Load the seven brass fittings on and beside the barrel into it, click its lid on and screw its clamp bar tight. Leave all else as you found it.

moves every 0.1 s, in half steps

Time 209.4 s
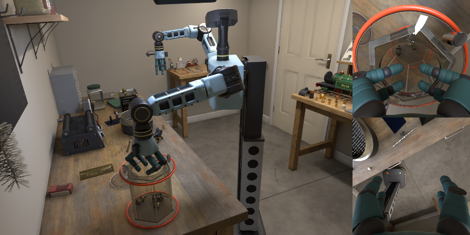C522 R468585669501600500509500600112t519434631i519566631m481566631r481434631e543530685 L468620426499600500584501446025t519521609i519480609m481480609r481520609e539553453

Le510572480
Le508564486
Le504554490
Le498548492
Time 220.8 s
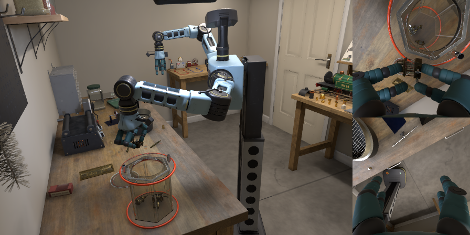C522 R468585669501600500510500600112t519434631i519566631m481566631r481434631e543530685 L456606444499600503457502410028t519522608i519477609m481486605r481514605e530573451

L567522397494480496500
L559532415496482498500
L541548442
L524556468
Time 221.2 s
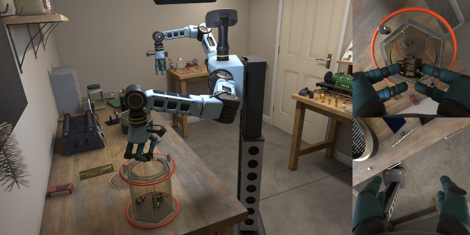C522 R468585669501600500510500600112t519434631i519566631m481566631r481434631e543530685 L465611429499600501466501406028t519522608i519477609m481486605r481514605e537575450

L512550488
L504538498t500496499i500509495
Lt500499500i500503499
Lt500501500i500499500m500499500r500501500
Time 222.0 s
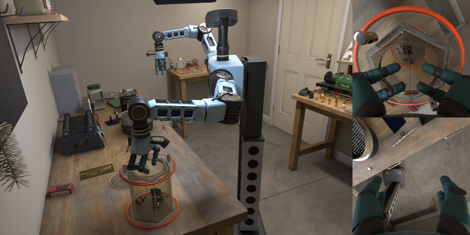C522 R468585669501600500510500600112t519434631i519566631m481566631r481434631e543530685 L466619427500600501467500406038t519527612i519473612m481480607r481520607e539576450

Li500494504m500488509r500512509
Lm500493504r500507504
Li500501499
Lr500504502
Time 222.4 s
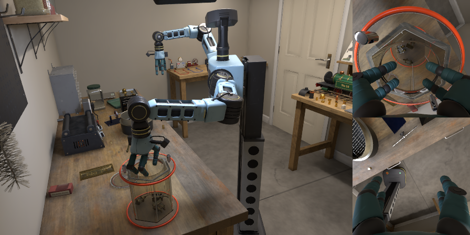C522 R468585669501600500510500600112t519434631i519566631m481566631r481434631e543530685 L466618427500600501467500406050t519533616i519467616m481468616r481530615e539576450

L502500500r500504501
Lr500504501
Lr500504501
Lr500505501
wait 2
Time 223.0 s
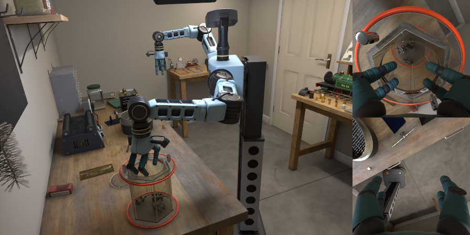C522 R468585669501600500510500600112t519434631i519566631m481566631r481434631e543530685 L466618427499600500467500406049t519533616i519467616m481468616r481531616e539576450

L502490500r500506501
L502476500
L500452504
L500432514t500506505i500493507m500493507r500510507
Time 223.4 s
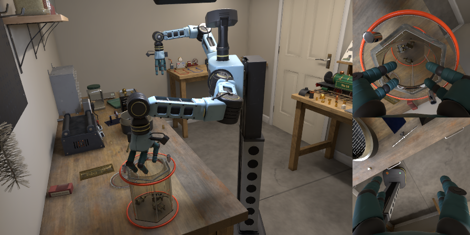C522 R468585669501600500510500600112t519434631i519566631m481566631r481434631e543530685 L466614427500600501467500406050t519533616i519467616m481467616r481534617e538575450

L499428548500502500500t500515514i500485515m500484515r500515514
L497438588t500525514i500475514m500474514r500524513
L495458622500506498500i500480508m500480508r500518508
L492474642500506498500t500511502i500487502m500487502
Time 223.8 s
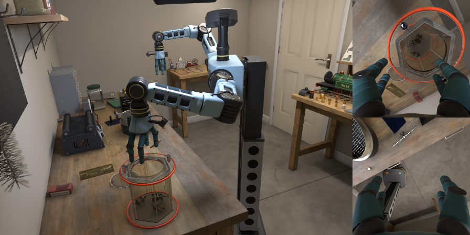C522 R468585669501600500510500600112t519434631i519566631m481566631r481434631e543530685 L465605440500600500465500406099t519558631i519443631m481443631r481558631e538574450

L492486652500508498500
L490492656502508500500t500501500
L492498656502508500500
L492504656502508500500
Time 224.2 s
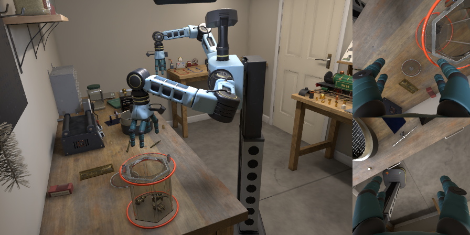C522 R468585669501600500510500600112t519434631i519566631m481566631r481434631e543530685 L463604464500600499462499408104t519560631i519440631m481440631r481560631e535574450

L492512656502508500500
L492522654504508500500
L492534652504508500500
L492546650504508498500e434490521
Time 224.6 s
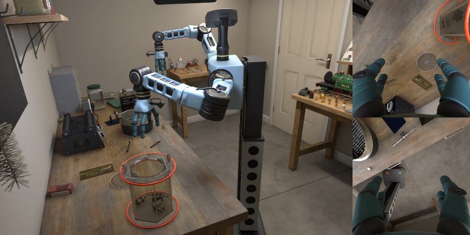C522 R468585669501600500510500600112t519434631i519566631m481566631r481434631e543530685 L462607488499600499458499409104t519560631i519440631m481440631r481560631e528573452

L492556646502508498500e428490525
L494564642502508500500
L495574636502508500500
L495580632502508500500
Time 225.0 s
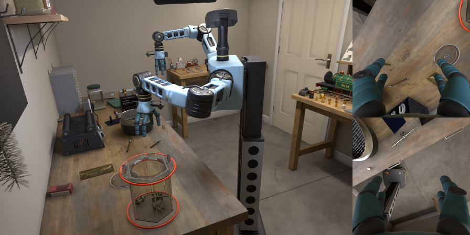C522 R468585669501600500510500600112t519434631i519566631m481566631r481434631e543530685 L460618510500600499454499411104t519560631i519440631m481440631r481560631e516571456

L495586630504508500500
L495588630504508500500
L495590628504508500500
L495590626502508502500e413520575
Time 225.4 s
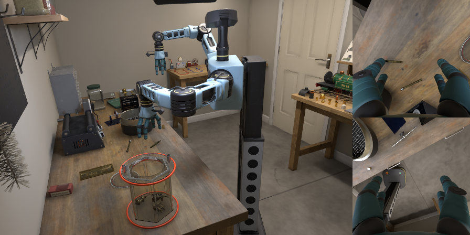C522 R468585669501600500510500600112t519434631i519566631m481566631r481434631e543530685 L459631530501600500450500413104t519560631i519440631m481440631r481560631e502573465

L495588622502508502500
L497582616502508502500
L497566594
L499548568
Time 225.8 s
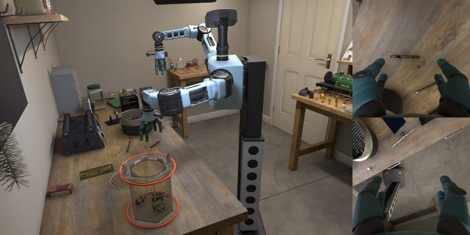C522 R468585670501600500510500600112t519434631i519566631m481566631r481434631e543530685 L457643548500600500447500415104t519560631i519440631m481440631r481560631e490577478

L502528538502502500500
L502514518
hold
L502502500
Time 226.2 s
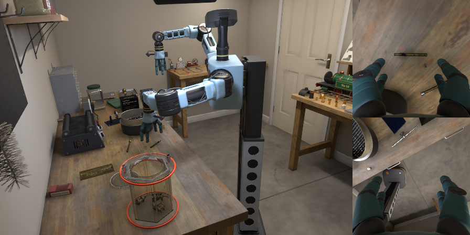C522 R468585670501600500510500600112t519434631i519566631m481566631r481434631e543530685 L457646551500600500447500415104t519560631i519440631m481440631r481560631e487579482

hold
hold
L502516500
L504532500500502502500
L504550500
